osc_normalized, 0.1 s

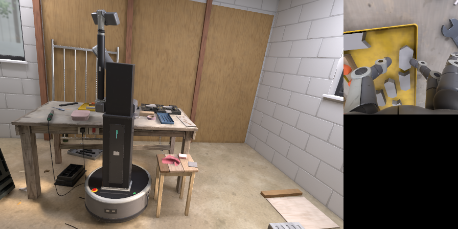R 430 104 44, -1 0 -100, -100 0 1, 47, tips 0 -36 176, 30 123 159, 0 34 178, -30 125 157. Base. Camera -1557 -324 600, 96 -6 -28, -3 -99 11

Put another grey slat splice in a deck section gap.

[0.036, 0.000, -0.001, 0.000, 0.000, 0.000, 0.37, 0.000, 0.000, 0.000, 0.000, 0.000, 0.000, 0.000, 0.000, 0.000, 0.000, 0.000, 0.000, 0.000, 0.000, 0.000]
